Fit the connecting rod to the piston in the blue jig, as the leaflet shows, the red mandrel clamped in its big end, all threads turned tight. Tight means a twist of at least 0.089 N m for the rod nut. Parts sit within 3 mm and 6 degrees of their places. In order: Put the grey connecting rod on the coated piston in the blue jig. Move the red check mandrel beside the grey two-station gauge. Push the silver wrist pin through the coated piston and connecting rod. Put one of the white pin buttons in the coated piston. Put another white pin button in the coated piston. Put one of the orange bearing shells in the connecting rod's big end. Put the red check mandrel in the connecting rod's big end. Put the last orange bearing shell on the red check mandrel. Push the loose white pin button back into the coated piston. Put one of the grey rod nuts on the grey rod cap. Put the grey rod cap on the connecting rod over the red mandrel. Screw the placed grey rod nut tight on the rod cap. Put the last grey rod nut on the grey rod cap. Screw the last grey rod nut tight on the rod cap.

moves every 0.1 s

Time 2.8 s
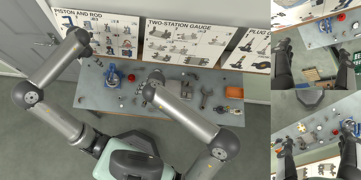C574 R526733304501600500411501546126t500425645i523574647m500574647r477574647e573655243 L442734356500600500589499455126t500576645i523426647m500426647r477426647e411658286

R501499498 L501499498
R501497498 L501497498
R500492498e499493501 L500492498e501493502
R500485498e499486502 L500484499e501485502
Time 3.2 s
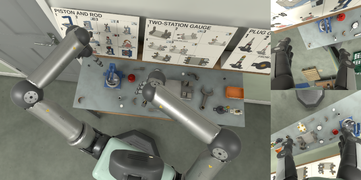C574 R525731304501600500411501546126t500425645i523574647m500574647r477574647e573653243 L442732356500600499589499454126t500576645i523426647m500426647r477426647e411657286

R500479498e499481502 L501478499e502480502
R501475498e497479500 L501474498e504478501
R501475498e496478499 L501474498e503478501
R500476498e497478500 L500475498e502478501
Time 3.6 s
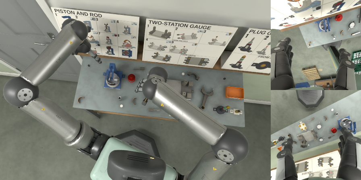C574 R526720304501600500411501546126t500425645i523574647m500574647r477574647e573644243 L442721356501600500589499455126t500576645i523426647m500426647r477426647e412647285

R500479499e498480502 L500479498e501479502
R501480499e499480502 L500480498e501480502
R501479499e499480501 L501479498e501480502
R501478498e499480501 L501477498e502480502
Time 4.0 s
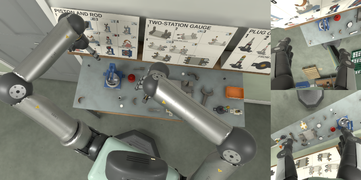C574 R525712304501600500411501546126t500425645i523574647m500574647r477574647e572635243 L442713356501600499589499455126t500576645i523426647m500426647r477426647e412638285

R501479498e499481502 L501478498e502480502
R500480498e499481502 L501480498e501480502
R500481498e499481502 L500481498e500481503
R500484498e501482503 L500484498e499483503
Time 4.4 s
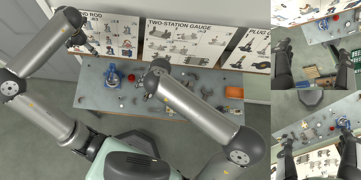C574 R525703304501600500411501546126t500425645i523574647m500574647r477574647e573626243 L442704356500600499589499455126t500576645i523426647m500426647r477426647e412629285

R501490498e501488504 L501489499e499488503
L501496499
hold
hold
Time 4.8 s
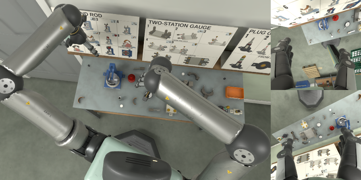C574 R526701304501600500411501546126t500425645i523574647m500574647r477574647e573623243 L442702356500600499589499455126t500576645i523426647m500426647r477426647e411626286

R500498498
hold
Ri500502499r500502499
Ri500509496r500509496
Ri500514493r500514493
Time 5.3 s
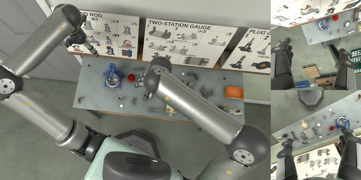C574 R525701304501600500411501546126t500425645i523576646m500574647r477576646e573623243 L442702356501600500589499455126t500576645i523426647m500426647r477426647e411626286

Ri500522487r500522487
Ri500516490r500516490
Ri500513491r500513491
Ri500508494r500508494
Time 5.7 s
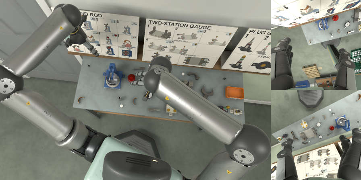C574 R525701304501600500411501546126t500424645i523596634m500574647r477596634e573623243 L442702356500600499589499455126t500576645i523426647m500426647r477426647e411626286

Ri500506495r500506495
Ri500504497r500504497
B500502503
Ri500501499r500501499 B498511515
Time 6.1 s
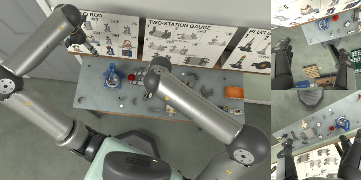C574 R525701304501600500411501545126t500424645i523603629m500574647r477603629e573623244 L441702356500600500589499455126t500576645i523426647m500426647r477426647e411626286

B496522532
L494500499 B493533547
Ri500503497r500503497 B492541558
Ri500504496r500504496 B490547565
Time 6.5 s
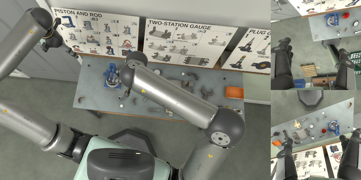C574 R506701309500600500407500536126t500424645i523599632m500574647r477599632e554623257 L417702351500600500593500464126t500576645i523426647m500426647r477426647e388626277

Ri500504496r500504496 B490546565
B491542560
B493534550
B495523535
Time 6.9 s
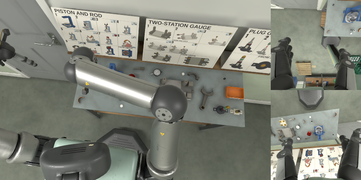C574 R460701313502600500401502516126t500424645i523599632m500574647r477599632e526623270 L364703336501600500599499484126t500576645i523426647m500426647r477426647e359626260

B498511517
hold
hold
hold
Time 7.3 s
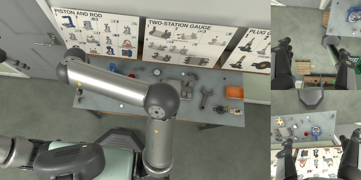C574 R457701313501600500401501513126t500424645i523599632m500574647r477599632e522623272 L361702333500600500599500487126t500576645i523426647m500426647r477426647e355626258

hold
hold
hold
hold
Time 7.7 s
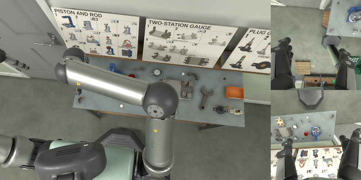C574 R455701313501600500401501513126t500424645i523599632m500574647r477599632e521623272 L359702333501600500599499487126t500576645i523426647m500426647r477426647e354626257

hold
hold
R509504499t500501500i500504497r500504497
R515509498t500504500m500496500
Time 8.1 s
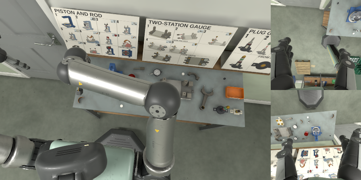C574 R457702313501600500401501513126t500425645i523599632m500574647r477599632e522623272 L360702334500600500599499487126t500576645i523426647m500426647r477426647e354626258

R526515497501501500500t500507500m500493500
R537521497501502500500t500510500m500490500
R546527497502502500500t500506501m500497501
R552530497502502499500t500511503i500497503m500482504r500497502e543511502
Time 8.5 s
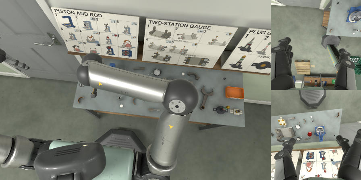C574 R471711312501600502401501515114t500434646i523603629m500565647r477603629e538627275 L359702333501600500599499487126t500576645i523426647m500426647r477426647e354626257

R553531497501502499500t500498499i500500499m500499499r500500499e542512499
R551531497501502500500t500501499i500500499r500501499e541514498
R551531497502502500500t500499498i500502499m500504497e541516495
R551531497502502499500t500502500i500501499m500496500r500501500
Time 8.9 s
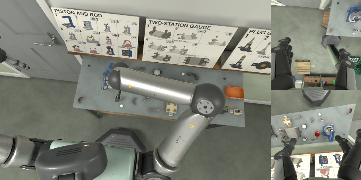C574 R494725311501600504402501518109t500435646i523602629m500562647r477603629e557633273 L360702334501600500599499487126t500576645i523426647m500426647r477426647e354626257

R552531497501502499500t500515502i500499501m500476502r500496504
R553531498501502499500t500502500i500500501m500498501r500499501
R552531498502503499500t500499499m500506499e536521488
R552531497e535521485
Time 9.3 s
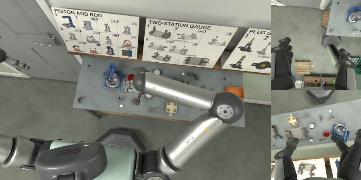C574 R517740311502600505402501521096t500440646i523603629m500554648r477601631e574642269 L360702334501600500599499487126t500576645i523426647m500426647r477426647e354626257

R551530497502502500500r500502498e534524484
R552531498502502500500r500503497e533526482 L500499498
R552531499502502499500e530528482
R552531502502502499500e531537482
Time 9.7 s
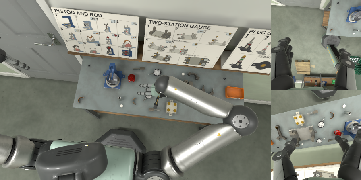C574 R536752310502600507403501523106t500437645i523602629m500561647r477601631e589654260 L360702333501600500599499487126t500576645i523426647m500426647r477426647e354626257

R552531505502502499500e529538482
R551530507502502499500e524536482
R552530509502503499500e519534483
R551530510502503499500e515532485
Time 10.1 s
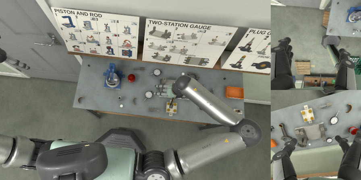C574 R562767313503600509404501527106t500437645i523602629m500561647r477601631e601670252 L360702333501600500599499487126t500576645i523426647m500426647r477426647e354626257

R550529511502502499500e513532486
R549529511502502499500e510531489
R551530511502502499500e507526491
R551530512503502499500e504522495
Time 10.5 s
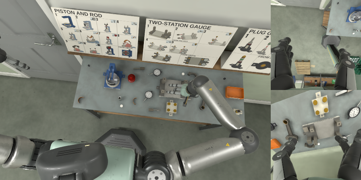C574 R584781318504599511405501530106t500437645i523602629m500561647r477601631e605683246 L360702333501600500599499487126t500576645i523426647m500426647r477426647e354626257

R550529512503502499500e503521497
R550530511502502499500
R549529511502502500500
R548529512503502500500
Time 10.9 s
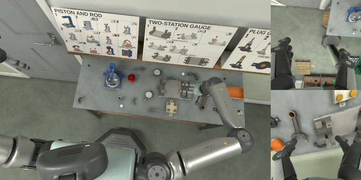C574 R603793322505599512405501532106t500437645i523602629m500561647r477601631e606691247 L360702333501600500599499487126t500576645i523426647m500426647r477426647e354626257

R549529512503502499500
R548528512502502499500
R544526511502501499500
R537522510502501499500
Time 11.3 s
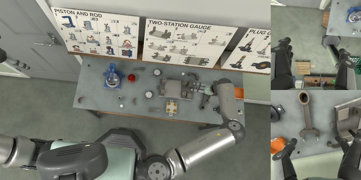C574 R626806326505599514406500535106t500437645i523602629m500561647r477601631e602697256 L360702333500600500599499487126t500576645i523426647m500426647r477426647e354626257

R527516507
R517510505502501500500
R507504502
R501500500
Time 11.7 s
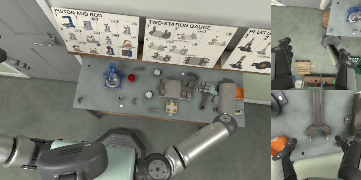C574 R637813329506599516407499537106t500437645i523602629m500561647r477601631e599703261 L360702334500600500599500487126t500576645i523426647m500426647r477426647e354626257

hold
hold
hold
hold
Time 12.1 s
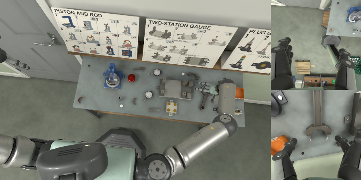C574 R637813329506598516407500537106t500437645i523602629m500561647r477601631e599703261 L360702333501600500599499487126t500576645i523426647m500426647r477426647e354626257

hold
R499498498
R498498498
hold
hold
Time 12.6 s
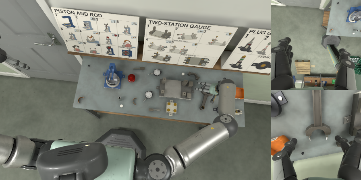C574 R636813329506598516407500537106t500437645i523602629m500561647r477601631e599703261 L360702333500600500599499487126t500576645i523426647m500426647r477426647e354626257

R499498499
hold
R498501499
R495506499
R494511500500501500500
R494514501
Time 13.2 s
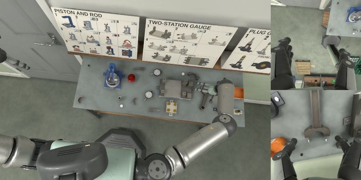C574 R635815329506598516407500537106t500437645i523602629m500561647r477601631e599704262 L360702333500600500599499487126t500576645i523426647m500426647r477426647e354626257

R496515501
R498514501
R499512501
R499510501
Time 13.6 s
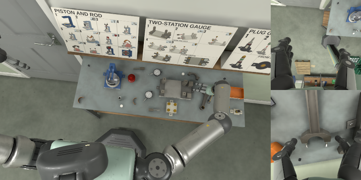C574 R634822330506599516407500537106t500437645i523602629m500561647r477601631e596709265 L360702334500600500599499487126t500576645i523426647m500426647r477426647e354626257

R500507500
hold
hold
R499499499
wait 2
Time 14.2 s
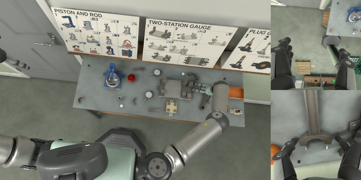C574 R634825331506598516407500537106t500437645i523602629m500561647r477601631e595711266 L360702333501600500599499487126t500576645i523426647m500426647r477426647e354626257

hold
R500499499500501499500t500505500m500497500r500502498
Rt500508500m500494500
Rt500511500m500490500
Rt500510500m500489500
